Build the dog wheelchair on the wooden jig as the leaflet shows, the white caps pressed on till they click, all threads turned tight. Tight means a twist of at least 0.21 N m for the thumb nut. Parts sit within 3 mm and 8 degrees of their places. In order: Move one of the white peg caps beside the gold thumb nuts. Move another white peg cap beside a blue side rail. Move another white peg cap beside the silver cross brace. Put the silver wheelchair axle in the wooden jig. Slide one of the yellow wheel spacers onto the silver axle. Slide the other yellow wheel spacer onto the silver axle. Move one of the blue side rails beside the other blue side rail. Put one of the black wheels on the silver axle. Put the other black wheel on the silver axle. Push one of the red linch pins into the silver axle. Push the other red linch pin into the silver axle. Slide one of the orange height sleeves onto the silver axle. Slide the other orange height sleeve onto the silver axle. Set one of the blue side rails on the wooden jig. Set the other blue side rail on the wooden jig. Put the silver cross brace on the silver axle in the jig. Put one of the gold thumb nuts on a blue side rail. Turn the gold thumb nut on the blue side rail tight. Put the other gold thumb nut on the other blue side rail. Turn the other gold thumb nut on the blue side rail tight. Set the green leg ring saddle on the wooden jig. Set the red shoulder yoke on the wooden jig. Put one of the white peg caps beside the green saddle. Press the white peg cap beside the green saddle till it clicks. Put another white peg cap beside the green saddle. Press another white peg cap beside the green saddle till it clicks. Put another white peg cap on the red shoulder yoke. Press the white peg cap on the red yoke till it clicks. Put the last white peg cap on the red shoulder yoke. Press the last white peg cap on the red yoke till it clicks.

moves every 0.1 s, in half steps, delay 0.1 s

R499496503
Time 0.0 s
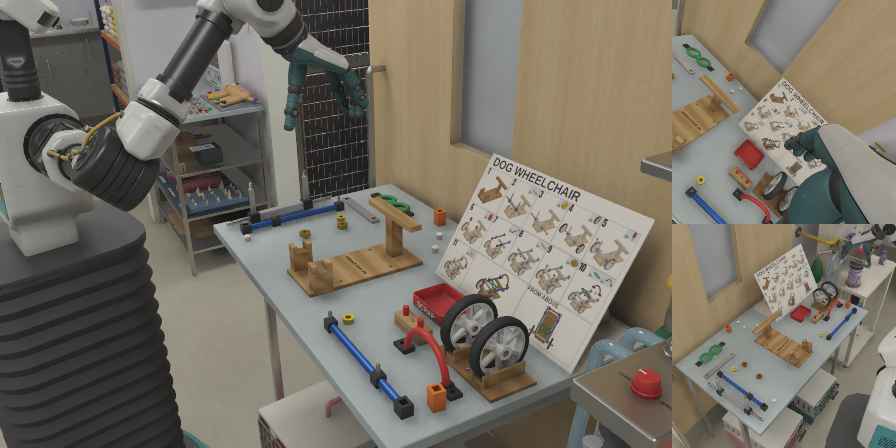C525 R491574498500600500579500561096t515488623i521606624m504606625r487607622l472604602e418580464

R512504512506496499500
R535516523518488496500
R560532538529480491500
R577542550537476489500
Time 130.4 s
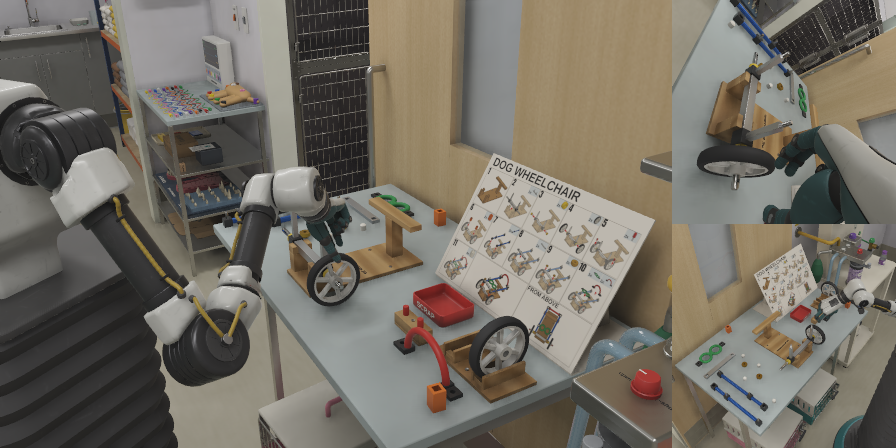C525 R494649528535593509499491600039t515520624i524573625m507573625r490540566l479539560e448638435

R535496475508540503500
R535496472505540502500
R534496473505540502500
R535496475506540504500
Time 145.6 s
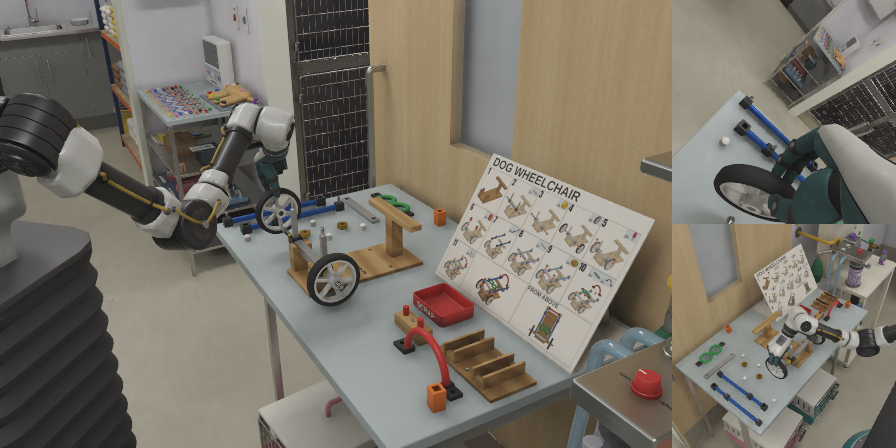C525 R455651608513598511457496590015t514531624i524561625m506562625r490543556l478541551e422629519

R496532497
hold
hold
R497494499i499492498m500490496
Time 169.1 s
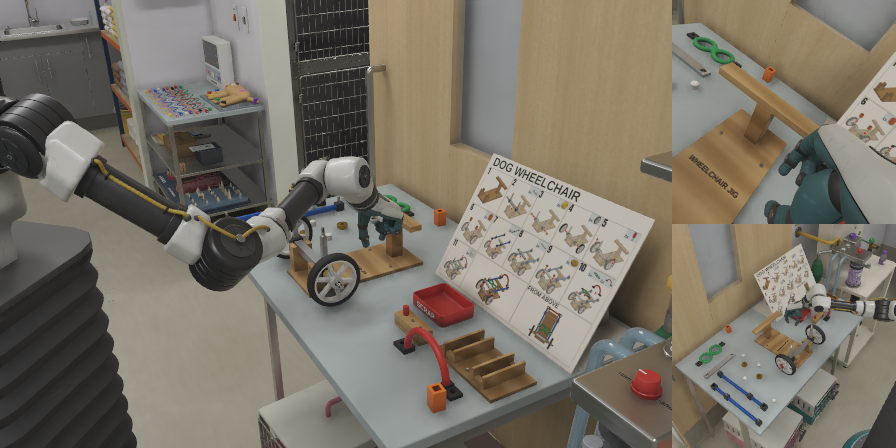C525 R514661562488598516579499561018t515524624i515569626m506544574r490541566l479539560e449622476

hold
hold
B500500495
B500500482
B500499464
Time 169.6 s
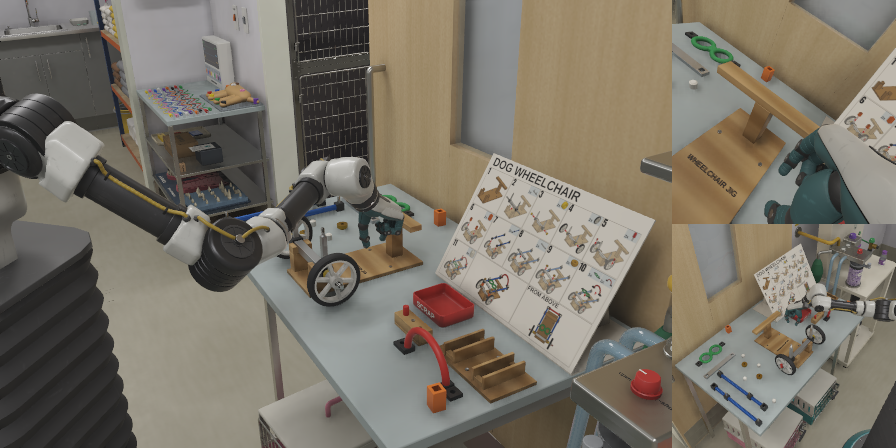C525 R515661560488598516580499560018t515524624i515569626m506544574r490541566l479539560e449622476

B500498449
B501498442
B501499441
B500499449
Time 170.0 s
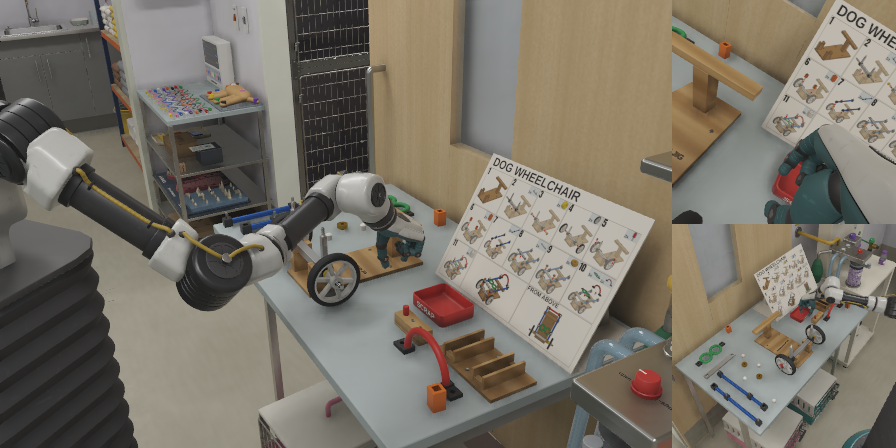C525 R525661532491598518588499548018t515524624i515569626m506544574r490541566l479539560e447622461

B500499464
B500499482
hold
R499498503500500500500
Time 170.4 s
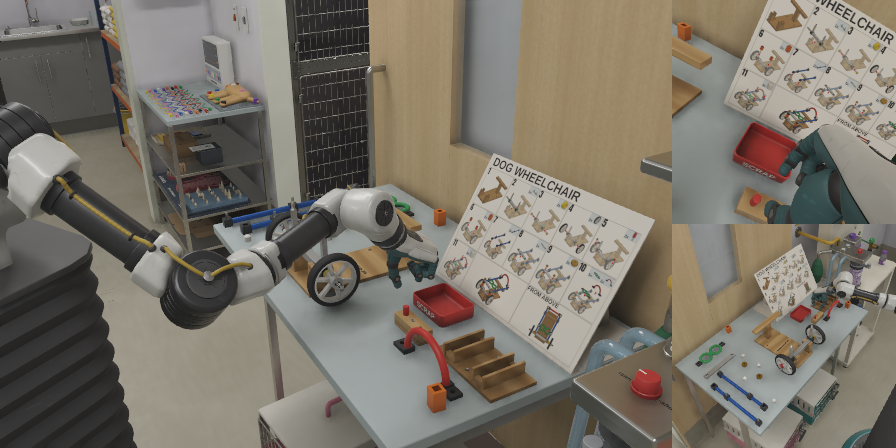C525 R528661515493598519592499539018t515524624i515569626m506544574r490541566l479539560e444622449

hold
hold
hold
R496510495
R495522494
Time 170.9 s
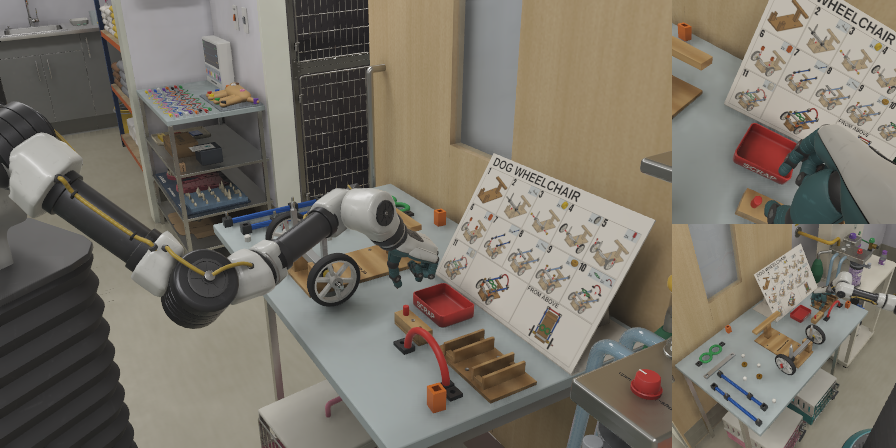C525 R528661516493598519592499540018t515524624i515569626m506544574r490541566l479539560e444622449

R495524494
R496514495
hold
hold
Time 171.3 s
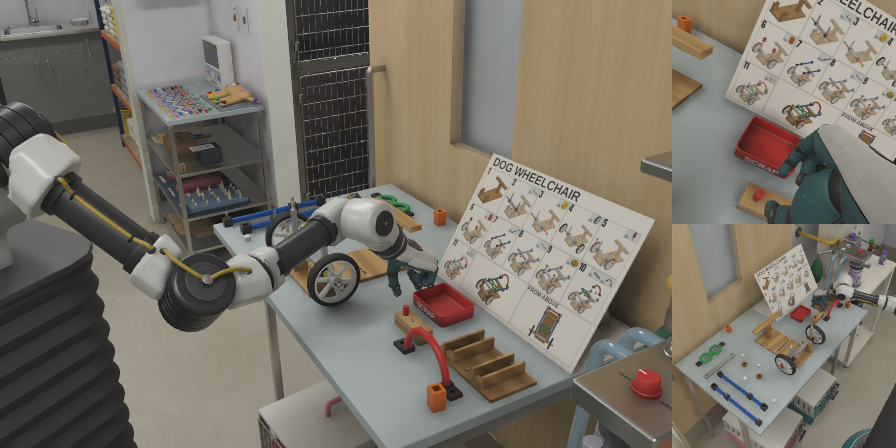C525 R528666515492598519592499540018t515524624i515569626m506544574r490541566l479539560e443624449

hold
R496516506500502500500
R495536509
R494546512
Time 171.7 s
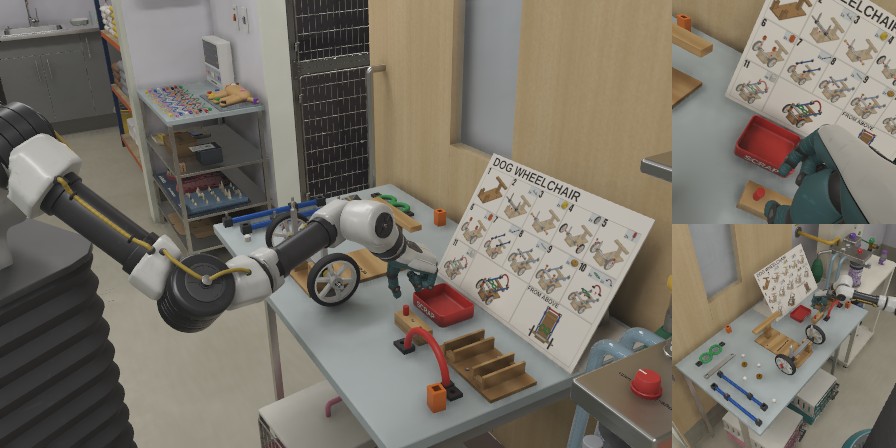C525 R528667515493598519592499539018t515524624i515569626m506544574r490541566l479539560e443624449

R496542511
R495534509
R494524505
R495510503
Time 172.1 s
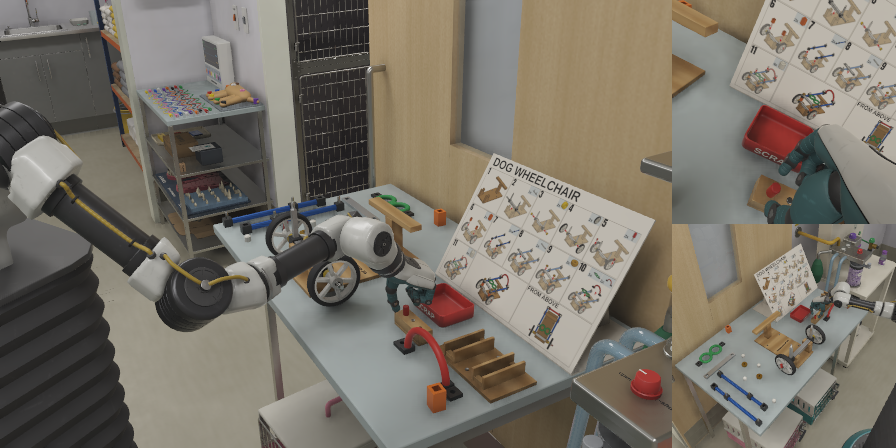C525 R527676517492598519592500539018t515524624i515569626m506544574r490541566l479539560e440628455

hold
hold
Rt500506500i499495500
hold
Ri500494500
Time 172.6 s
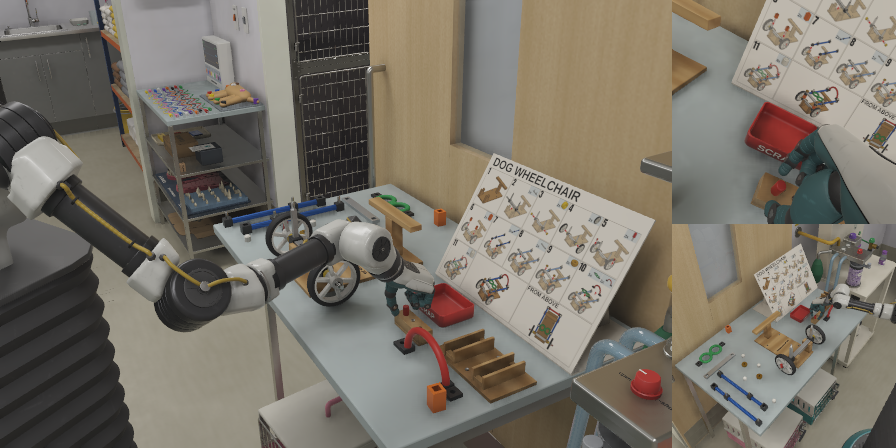C525 R527678518493598519592499539017t515525624i515569626m506544574r490541566l479539560e439629455

Rt500504500i501494500
Rt500504500i501494500
Ri501494500
Rt500504500i500494500
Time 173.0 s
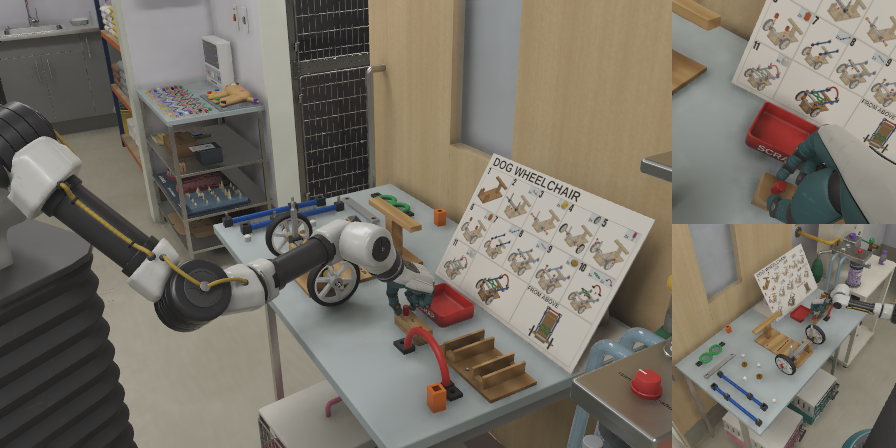C525 R527678518493598519592499539006t515531624i516561626m506544574r490541566l479539560e439629455

Rt500504500i500494500
Rt500501500i500498499
Rt500505498i501493497m500500499l500500499
R497498499t501511496i502488495m500500497r500500497l500500497
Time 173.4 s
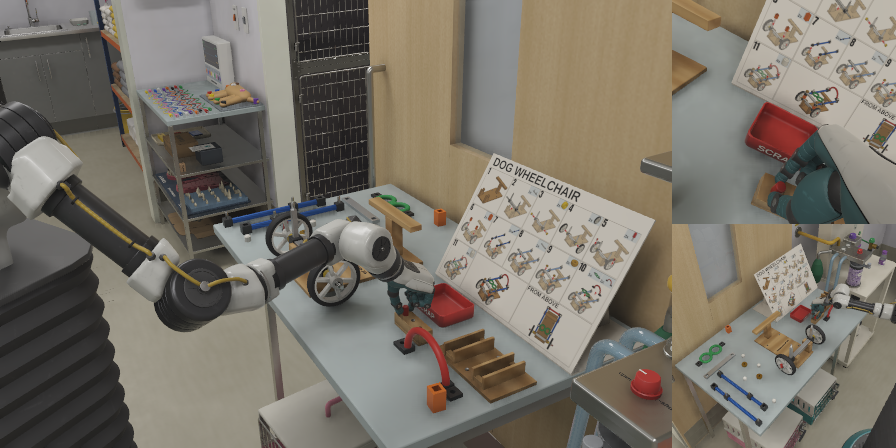C525 R527678518493598519592499539003t515533625i516557626m506544574r490541566l479539560e440629455

Rt502515495i503485495
Ri502486495m500500497
R498488501m500500497r500500497l501501498
R498476501m500500497l501501498
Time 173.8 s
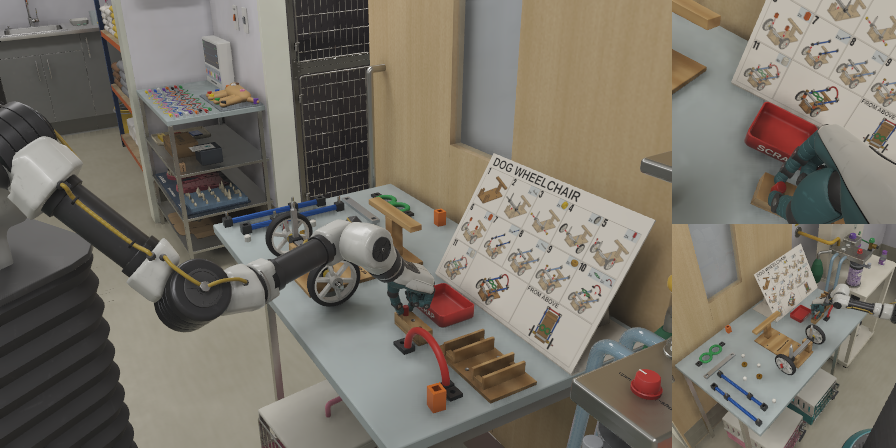C525 R527678517493598519592499539001t515534624i517556626m506544571r490541563l479540557e440629455

R497460499m500500497r500500497l501501498
R497454499m500500497r500500497l500500498
R497464499
Rm500500497r499501497l500500498
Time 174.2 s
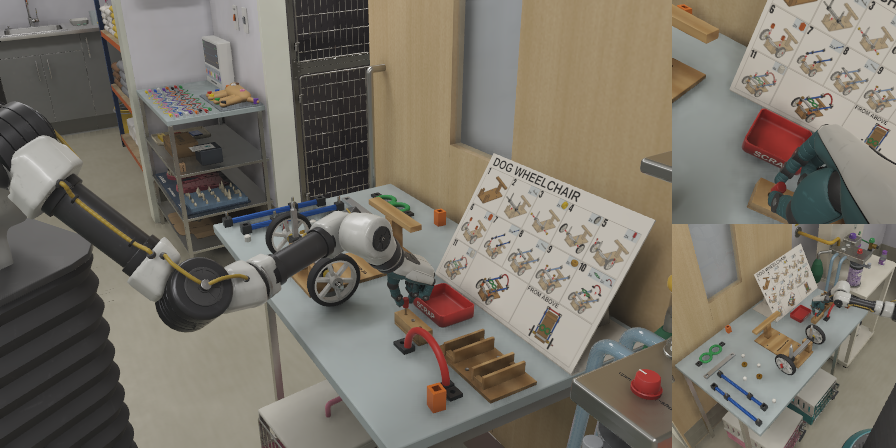C525 R527672517493598519592499539001t515534624i516556626m506544568r491541560l479541554e441627453

hold
hold
Rm500501497r500501498l500501498
R495496503
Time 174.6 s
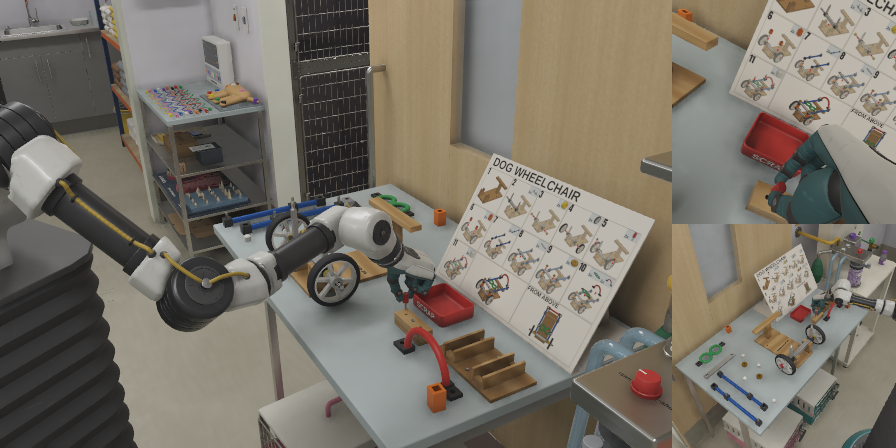C525 R527670517492598519592500539001t515534624i516556626m506544565r490541557l479541552e441627453

R476490509
R454482520499498498500
R430474533499496498500
R411470542498496501500
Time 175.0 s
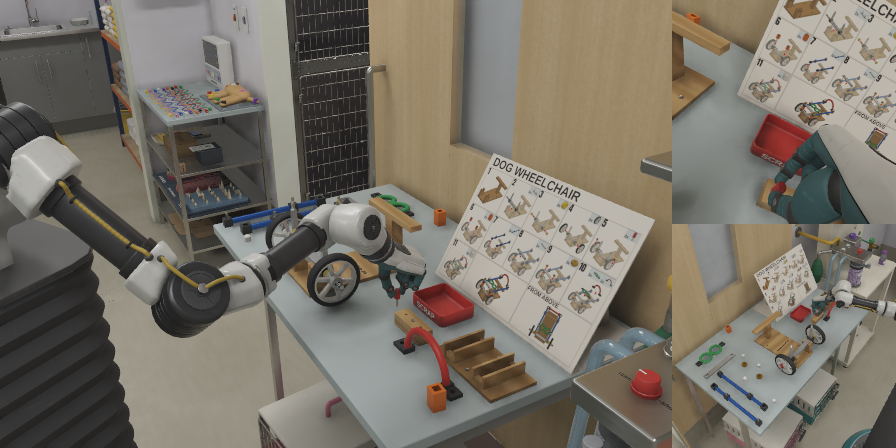C525 R522669520493598519592499539001t515534624i516556626m506545563r490542556l478542551e440628451

R402468546498496501500
R405468547498496501500
R418472541498496501500
R432476534499496503500
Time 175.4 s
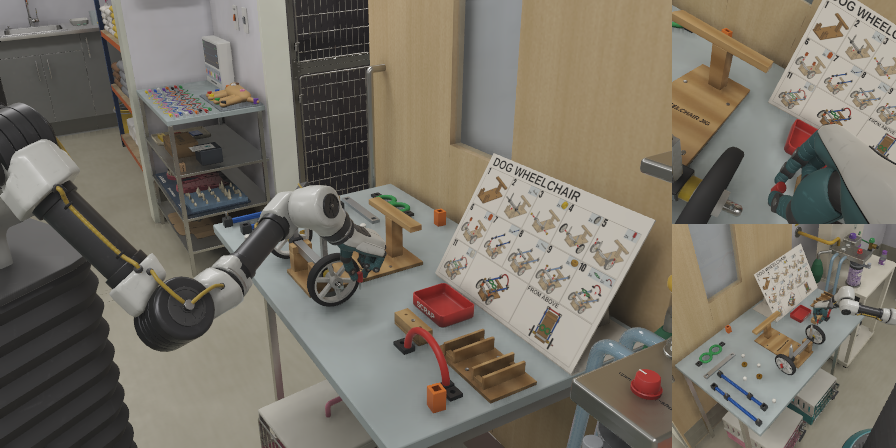C525 R503663529493598518591499542001t515534624i516556626m506545563r490542556l478542551e433633450

R453484522
R471488514
R486494507
hold
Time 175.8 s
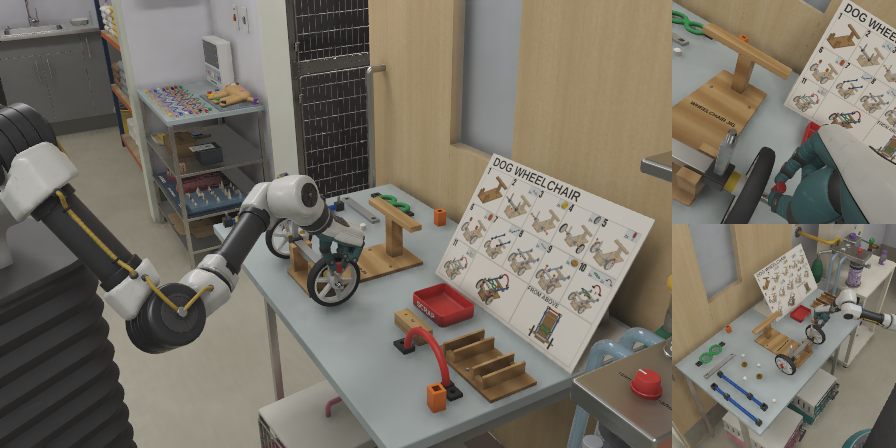C525 R494660533491598517590500543001t515534624i516556626m506545563r490542556l478542551e428638454

R498496501
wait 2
R498496501497498499500
R499498503
R499506503
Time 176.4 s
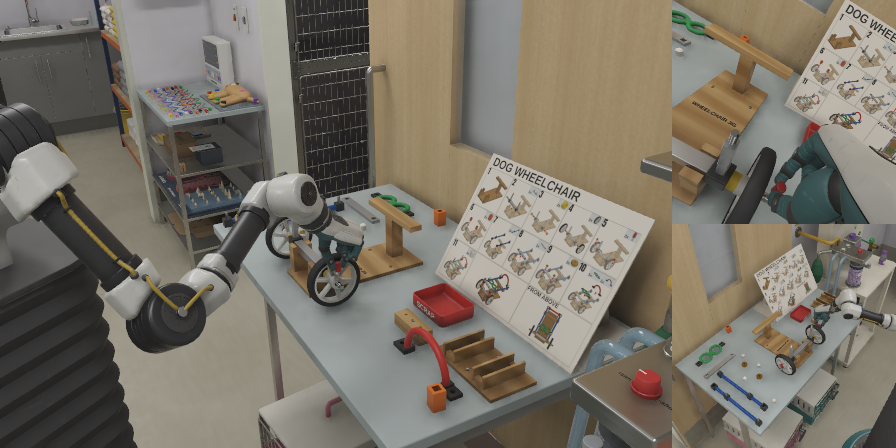C525 R494660533491598516590501544001t515534624i516556626m506545563r490542556l478542551e429637454

R498512501
R497514499
R498512501
R498514501
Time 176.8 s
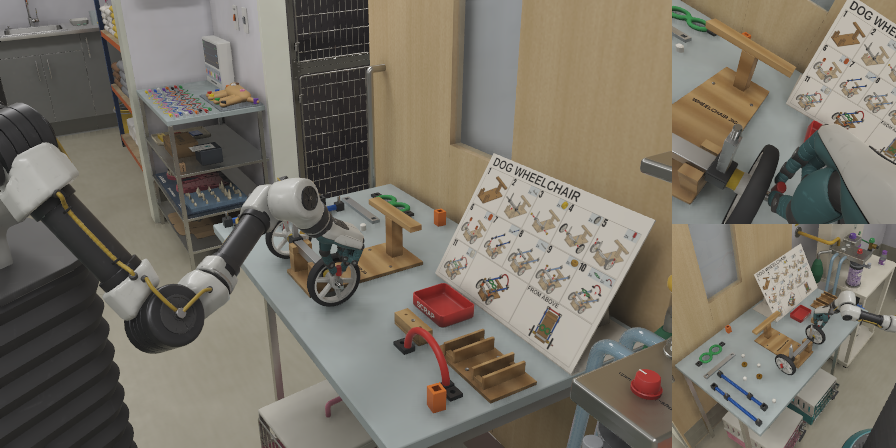C525 R495663533491598516590501544001t515534624i516556626m506545563r490542556l478542551e427638455

R496518502
R496518500
R498512501
hold
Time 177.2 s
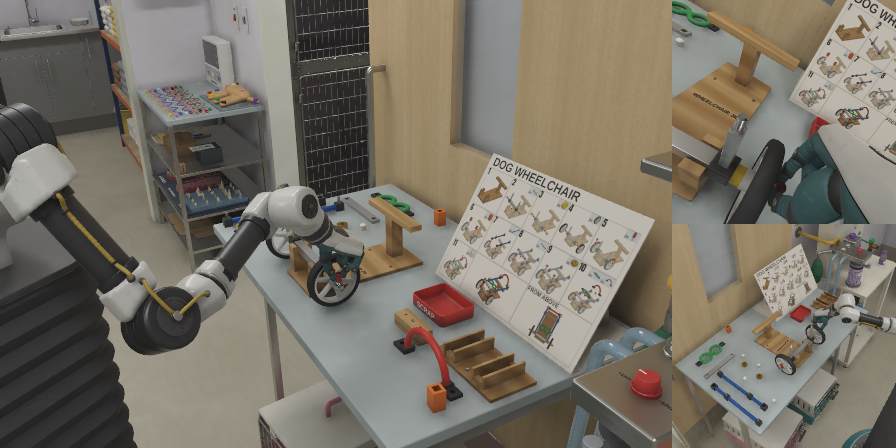C525 R494667533491598516590501544001t515534624i516556626m506545563r490542556l478542551e426639455

R498498501
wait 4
R497500499
hold
hold
hold
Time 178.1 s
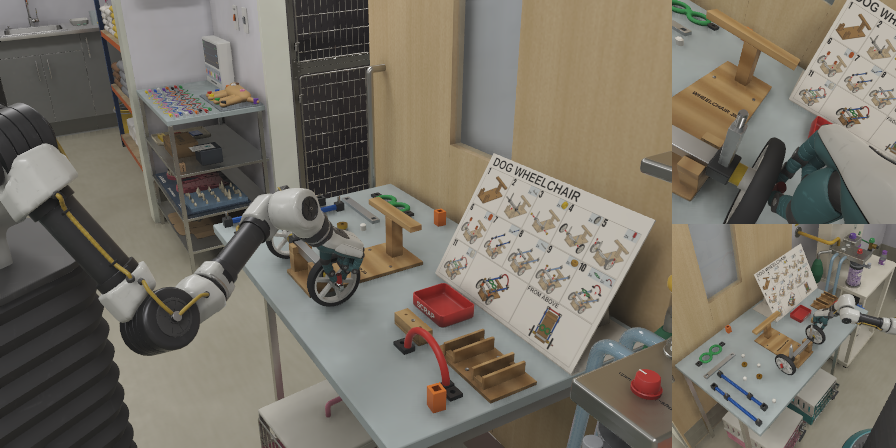C525 R494667533492598516590501544001t515534624i516556625m506545563r490542556l478542551e426639455

R498498501
R497496499t501510497i502490496r500501500
Rt500504499i500497499
Rt500499500i500501500r500499500
Rt500497500i500503500r500499500
Rt500495500i499505500
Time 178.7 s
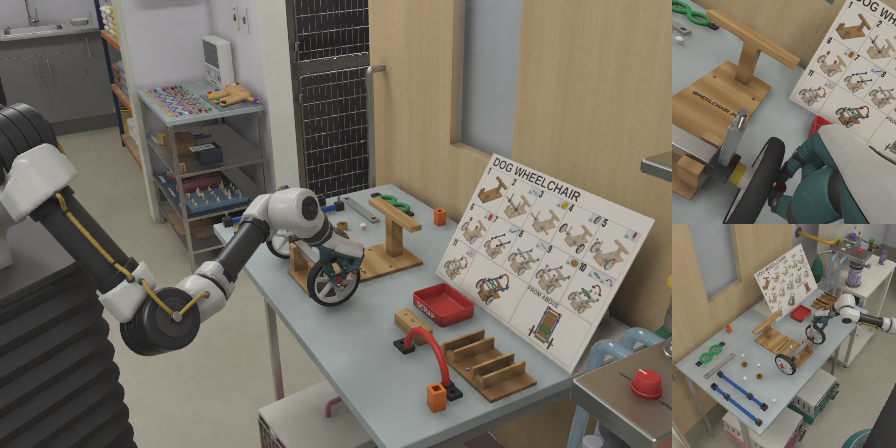C525 R494667533491598516590501544003t515533624i516557626m506545563r490542556l478542551e426639455

Rt500493500i499509500m500499505r500499504l500499503
Rt500496500i499507500m500499504
Rt500499500m500499508r500499507l501498506
R498494501i500501500m500500504l500499503
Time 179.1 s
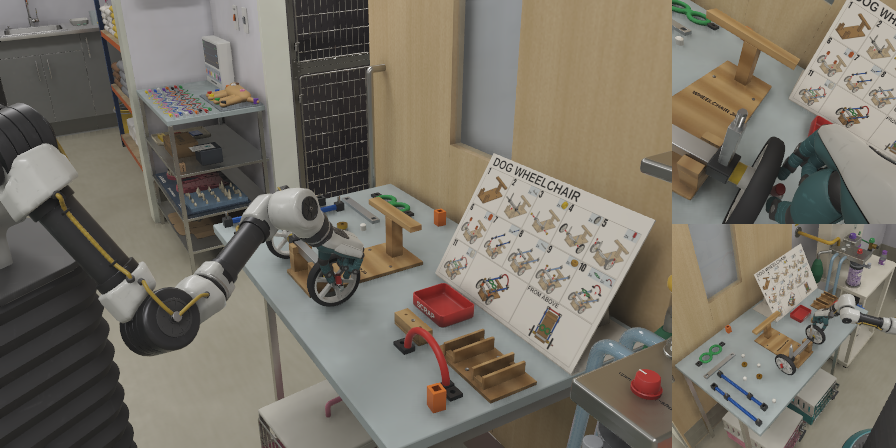C525 R494667533491598516590501544012t515527624i515565626m506544566r490541559l478541553e426639455

R499478498m500501504r500499503
R502460495i500499500m500500502r500500502l500500502
R503448492m500500502r500500502
R501450493m500500502
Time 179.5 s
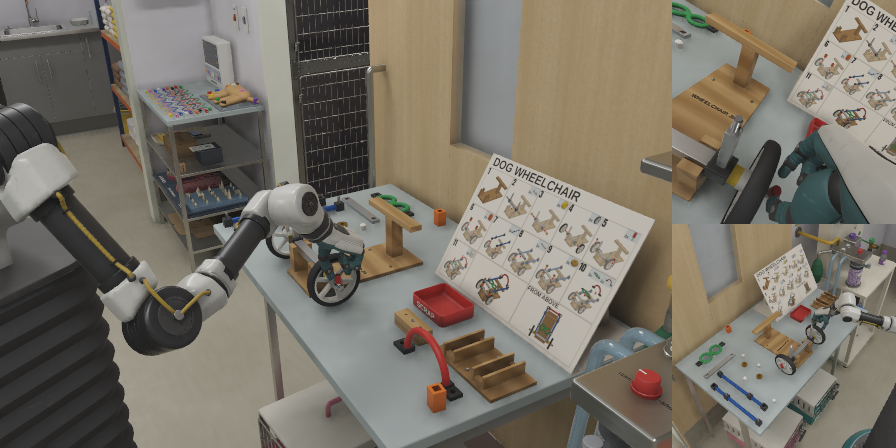C525 R495664532492598516590501544012t515528624i515566626m506544571r490540563l478540556e427638454

R500466496m500500502r500500502l500500502
hold
Rm500500502
Rl501500501
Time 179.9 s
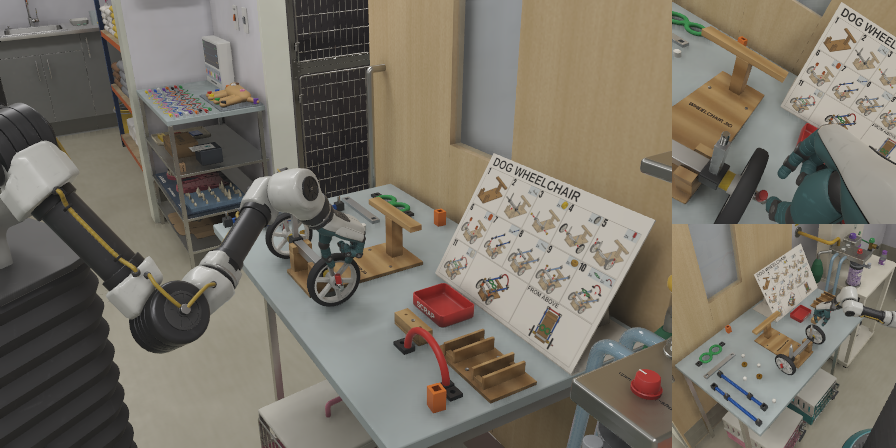C525 R495657531492598516590501544012t515528624i515565626m507544573r490540566l478539559e431635452

hold
Rt500499501i500502501
Rt500491502i500512502m499500510
Rt500477502i502525502m498510532
Rt500466499i506533499m497543548
Rt500468497i505527497m498557540
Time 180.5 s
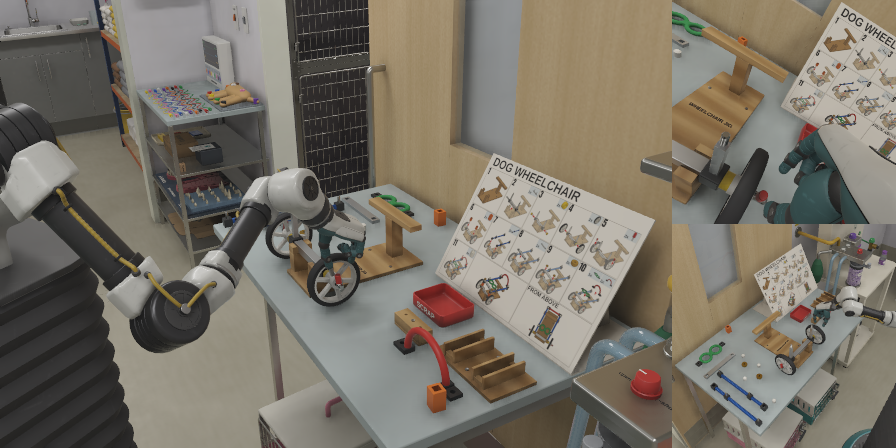C525 R495657531491598516590501544026t515519626i515577628m506544586r490540566l479539560e431635452

Ri507516496m502551518
Ri504507498
Rm502511499
hold
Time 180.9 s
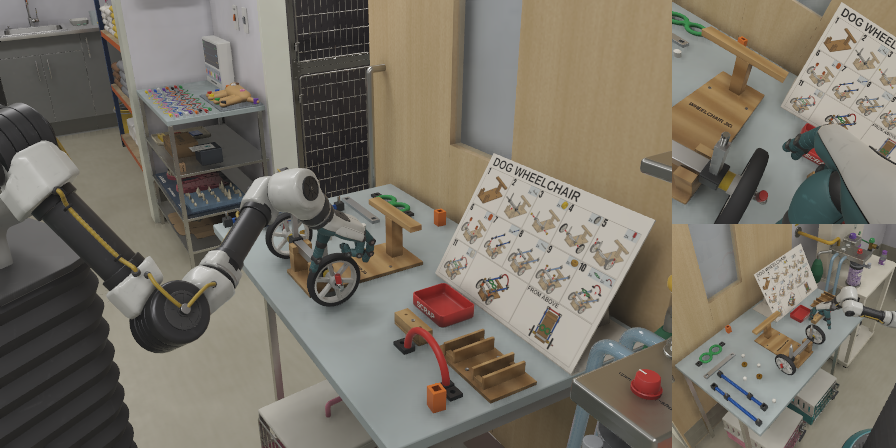C525 R495657531491598516590501544096t515488623i523602625m506602625r490540566l479539560e431635452

hold
hold
R503498488500508500500t500517501i500488501m500488500
R511498473498518501500
R519498456496528502500t500515501i500487500m500488500
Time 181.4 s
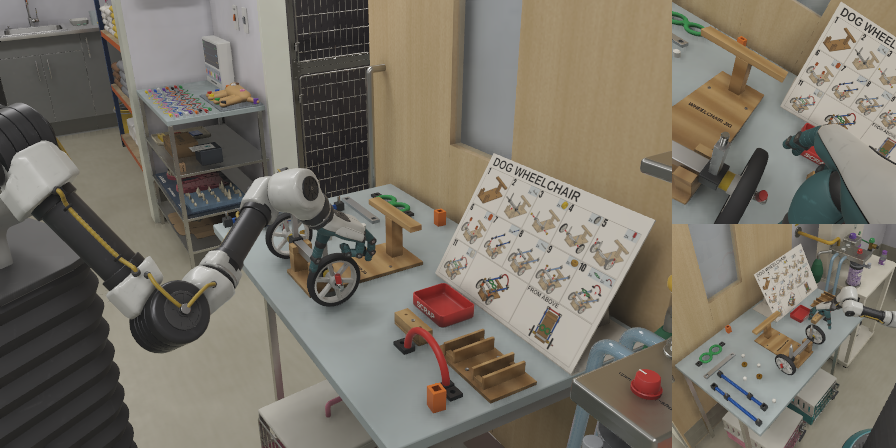C525 R496657531492598516591501542096t515491624i524603625m506604625r490540566l479539560e431635451

R523500447496534502500t500512500i500490500m500488500
R528498442496538500500t500514500i500488500m500488500
R527498441494540501500i500488500m500488500
R526496443495538503500t500504500i500490500m500489500
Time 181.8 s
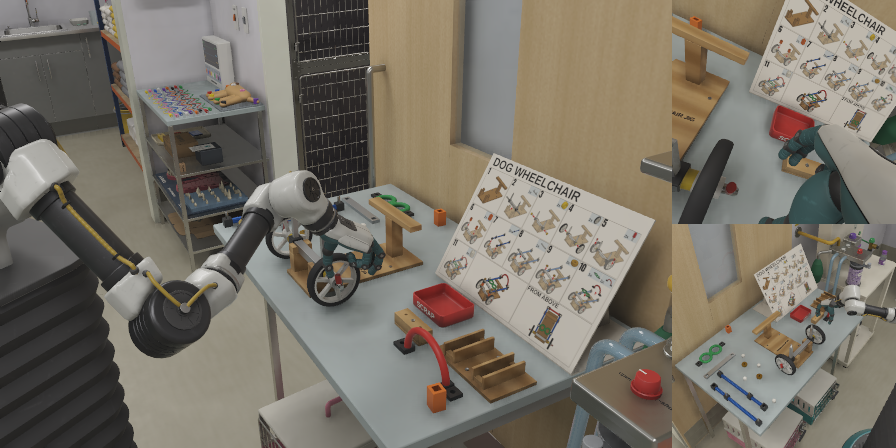C525 R502658519495599515598503518056t515513624i524584626m506585625r490540566l479539560e434631444

R528496442495538503500t500502500i500495500m500495500
R528496442496538500500t500498500i500499500m500499500
R527496441496540500500t500504500i500498500m500499500r500500499l500500499
R527496441495540503500t500502500i500499500m500498500r499500500l500499500
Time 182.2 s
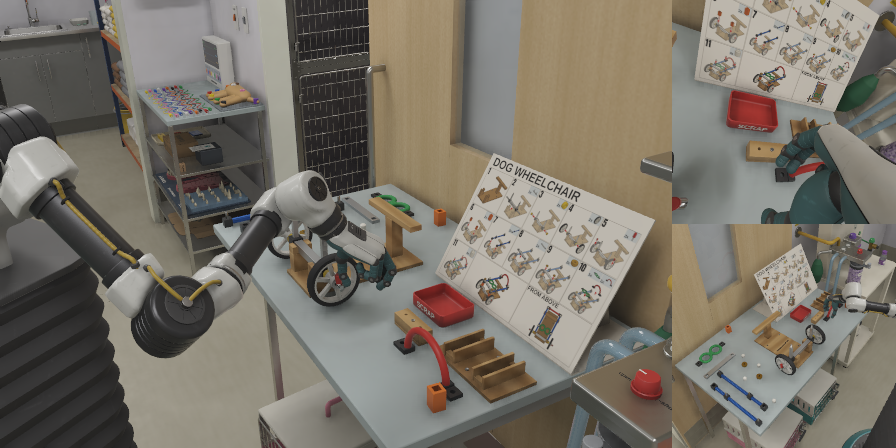C525 R508658507497599513599504490047t515516624i524577626m506579625r490540566l479539560e437627439

R528494442495538503500t500505499i500497499m500497499r500500499l500500499
R528496442494538501500t500499500i500499500m500498500r500500501l500500501
R528496442494538501500t500499500
R528498442495538503500
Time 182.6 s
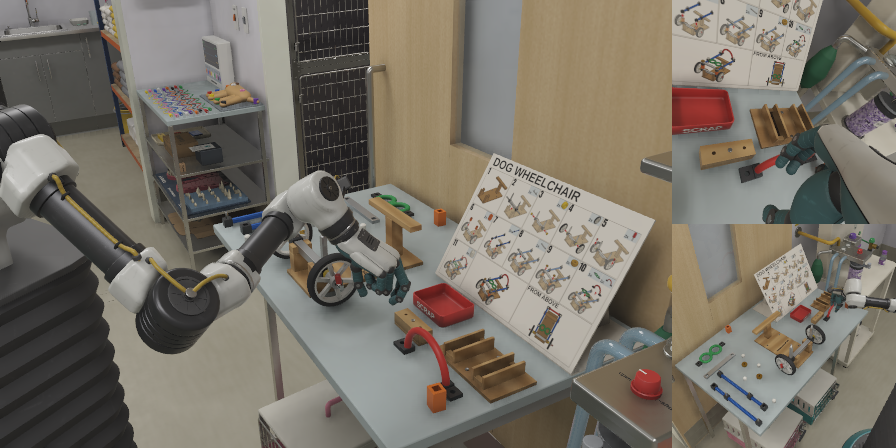C525 R513657496499599511594504467041t515520624i523575625m506576625r490540566l479539559e439623437

R528498442496538502500
R527498441496538500500r500500499l500500499
R527498441494538501500
R528502442495540503500
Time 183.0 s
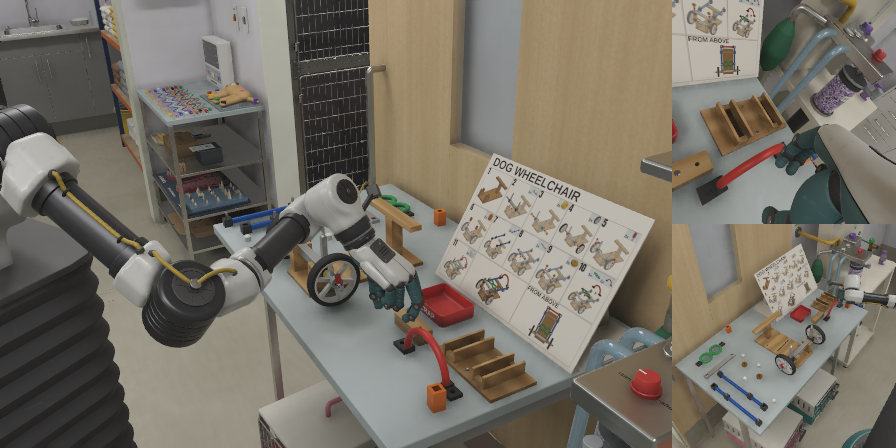C525 R520658483501600507580504440043t515518624i523575626m506575625r490540566l479539560e442620437

R526506443495540503500
R526508443494538501500
R528510442494538501500
R530514442496538500500
